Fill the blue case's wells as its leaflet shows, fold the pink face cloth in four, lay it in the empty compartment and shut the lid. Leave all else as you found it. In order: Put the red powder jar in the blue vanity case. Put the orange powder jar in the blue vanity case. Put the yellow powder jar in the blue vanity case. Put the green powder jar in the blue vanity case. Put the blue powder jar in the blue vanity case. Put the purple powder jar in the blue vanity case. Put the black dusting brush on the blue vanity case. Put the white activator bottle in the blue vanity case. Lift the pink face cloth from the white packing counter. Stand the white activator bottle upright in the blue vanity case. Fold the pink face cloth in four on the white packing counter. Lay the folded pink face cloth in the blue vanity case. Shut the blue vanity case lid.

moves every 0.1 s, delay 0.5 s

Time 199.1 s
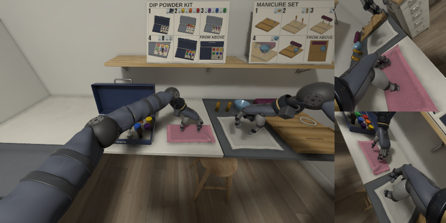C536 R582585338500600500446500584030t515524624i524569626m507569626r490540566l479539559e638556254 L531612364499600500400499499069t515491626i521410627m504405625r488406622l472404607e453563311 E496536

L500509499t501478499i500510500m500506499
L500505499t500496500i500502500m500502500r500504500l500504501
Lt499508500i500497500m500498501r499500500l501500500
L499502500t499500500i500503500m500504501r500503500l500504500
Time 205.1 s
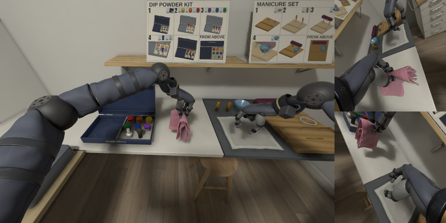C536 R582585338500600500446500584030t515524624i524569626m507569626r490540566l479539559e638556254 L520581355500600500405500470004t513467625i521450626m505448627r487453622l472451609e429545309 E496536

hold
hold
hold
hold
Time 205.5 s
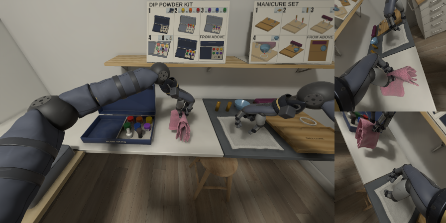C536 R582585338500600500446500584030t515524624i524569626m507569626r490540566l479539559e638556254 L520581355500600500405500470004t513467625i521450626m505448627r487453622l472451609e429545310 E496536

hold
hold
hold
hold
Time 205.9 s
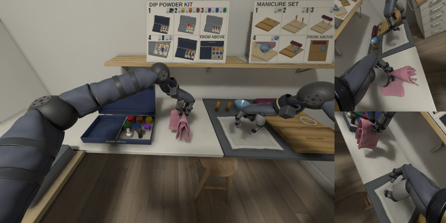C536 R582585338500600500446500584030t515524624i524569626m507569626r490540566l479539559e638556254 L520581355500600500405500470004t513467625i521450626m505448627r487453622l472451609e429545310 E496536

hold
hold
hold
hold
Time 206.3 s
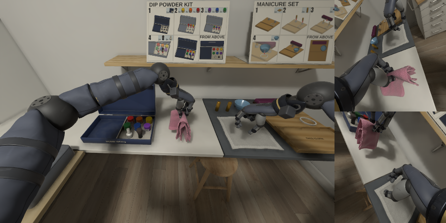C536 R582585338500600500446500584030t515524624i524569626m507569626r490540566l479539559e638556254 L520581355500600500405500470004t513467625i521450626m505448627r487453622l472451609e429545310 E496536

hold
hold
hold
hold
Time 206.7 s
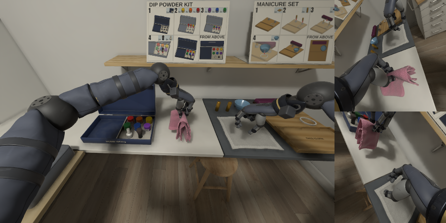C536 R582585338500600500446500584030t515524624i524569626m507569626r490540566l479539559e638556254 L520581355500600500405500470004t513467625i521450626m505448627r487453622l472451609e429545310 E496536

hold
hold
hold
hold
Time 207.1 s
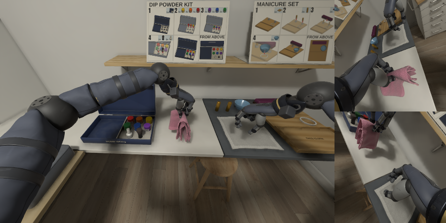C536 R582585338500600500446500584030t515524624i524569626m507569626r490540566l479539559e638556254 L520581355500600500405500470004t513467625i521450626m505448627r487453622l472451609e429545310 E496536

hold
hold
hold
hold
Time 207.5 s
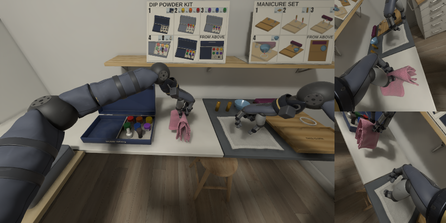C536 R582585338500600500446500584030t515524624i524569626m507569626r490540566l479539559e638556254 L520581355500600500405500470004t513467625i521450626m505448627r487453622l472451609e429545310 E496536

hold
hold
hold
hold
hold
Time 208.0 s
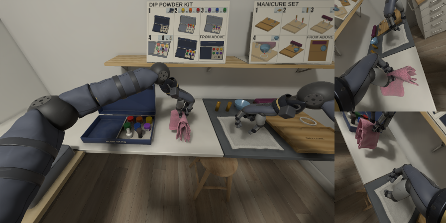C536 R582585338500600500446500584030t515524624i524569626m507569626r490540566l479539559e638556254 L520581355500600500405500470004t513467625i521450626m505448627r487453622l472451609e429545310 E496536

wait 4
L491500494500497501500
L481500486499494502500
L470500478499490502500e465489489
L462501472499487502500e457487484
L458501470499486503500e455488480
L456502471498486503500e458491478
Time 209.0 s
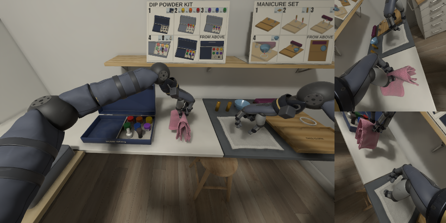C536 R582585338500600500446500584030t515524624i524569626m507569626r490540566l479539559e638556254 L520581355500600500405500469004t513467625i521450626m505448627r487453622l472451609e428544309 E496536

L455503475497485503500e460492476
L453503479497485503500
L450503483497484503500
L449504488497483503500
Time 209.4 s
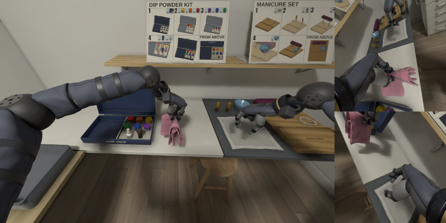C536 R582585338500600500446500584030t515524624i524569626m507569626r490540566l479539559e638556254 L506582345497600499411497454004t512467625i521450626m505448627r487453622l472451609e411540303 E496536

L449505493498483502500
L448506497498483502500e471502469
L447506500497482502500e474502469
L448506500497482502500e477504470
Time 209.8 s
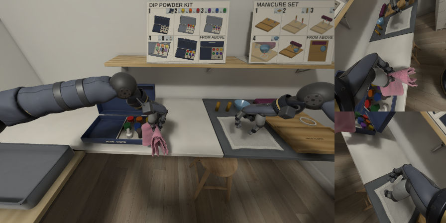C536 R582585338500600500446500584030t515524624i524569626m507569626r490540566l479539559e638556254 L489583335494600496422493438003t511468625i521451625m505448627r487453622l472451609e397538294 E496536

L448506501497483502500t512451473
L448506501498483502500
L447506501498482502500
L447506501497482501500
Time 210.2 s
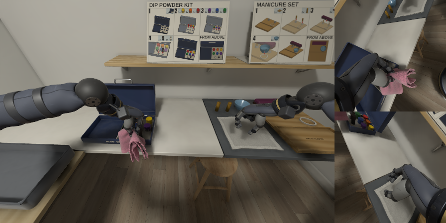C536 R582585338500600500446500584030t515524624i524569626m507569626r490540566l479539559e638556254 L464585331493599490443488419003t509468625i521452625m505447627r487452622l472451609e380540277 E496536

L448507502497483501500
L451508505497484501500e491505479
L462512514498487501500e496502491
L474515523499491501500
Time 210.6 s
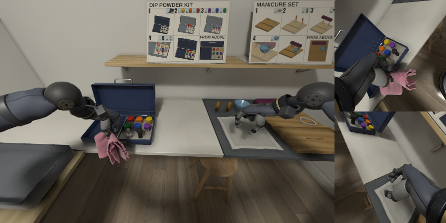C536 R582585338500600500446500584030t515524624i524569626m507569626r490540566l479539559e638556254 L444588331495599486463485408003t508468624i521452625m505447627r487452622l472451609e373543267 E496536

L488517528499495501500
L497517529
L501515529
L501513528500500500500
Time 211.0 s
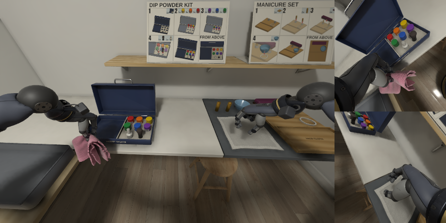C536 R582585338500600500446500584030t515524624i524569626m507569626r490540566l479539559e638556254 L422591332498598481488480403002t506468624i521453624m505447627r487452622l472451609e368546256 E496536

L501511528
L501510528499500500500
L502508528e515498524
L502508528499500501500
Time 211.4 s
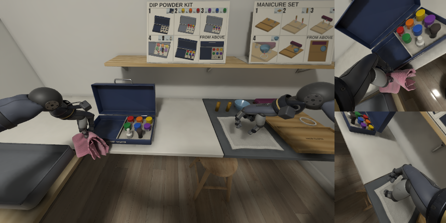C536 R582585338500600500446500584030t515524624i524569626m507569626r490540566l479539559e638556254 L414599345499598479497479402002t506468624i521454624m505447627r487452622l472451609e371548264 E496536

L501507527499500501500
L501509526498500500500
L501509525497500500500
L501510523497500500500
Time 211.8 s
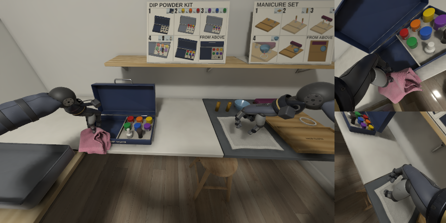C536 R582585338500600500446500584030t515524624i524569626m507569626r490540566l479539559e638556254 L415603355500598478497478403002t506468624i521454624m505447627r487452622l472451609e375549272 E496536

L501510521496500500500
L500511520496500501500
L501510518496500501500
L500509515496499500500
